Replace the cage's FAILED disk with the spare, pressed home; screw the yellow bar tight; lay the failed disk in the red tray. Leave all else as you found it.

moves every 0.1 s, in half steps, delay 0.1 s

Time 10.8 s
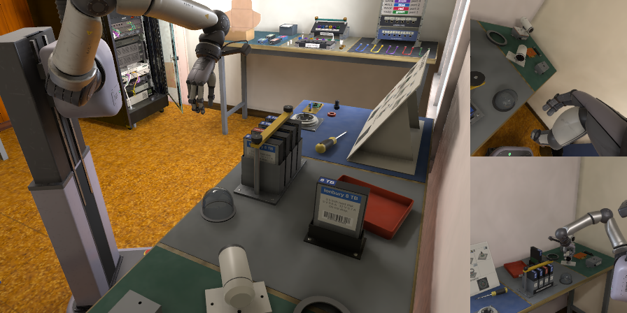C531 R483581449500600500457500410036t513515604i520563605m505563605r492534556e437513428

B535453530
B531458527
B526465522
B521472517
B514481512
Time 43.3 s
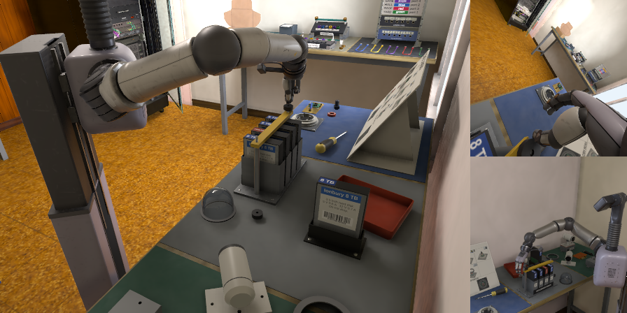C531 R537597495500600500520500598036t511517604i520565606m505565605r492534555e491540414

R486500463500512500500t502497500
R505498461500512500500t500496500
R518498462500512500500t498503500i500495500m500496500
R516496467i500494500m500495500
R505494472t496500500m500495500
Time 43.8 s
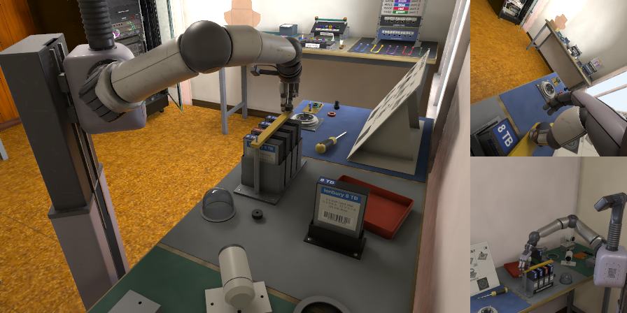C531 R536597487500600500529500596038t516513605i520563606m505564605r492534555e488537407

R499494483t497500500i500494500m500495500
R496496491500496500500i500494500m500495500
R497498499500478500500i500494500m500495500
R498500501500452500500i500494500m500495500
R500500500500418500500i500498500m500495500e534560522
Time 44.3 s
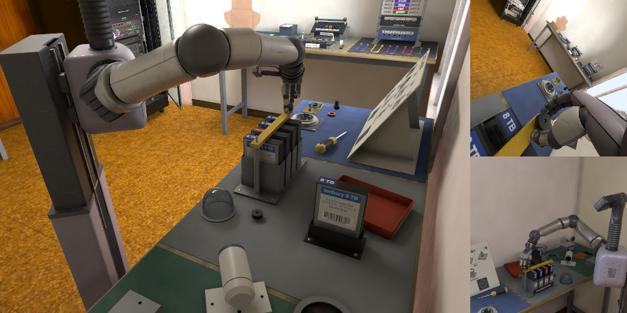C531 R536596483500600500523500597029t513514605i520555606m505556605r492534555e487537404

R500500500500388500500t500504499i500497499m500499499
R498498501500370500500t500509499i499495498m500497498r500500499
R498498501500368500500t501514497i499492497m500495497r500500497
R498496501502384499500t501513497i499491497m500494497
R498494501503410501500t501512498i499490498m499493498
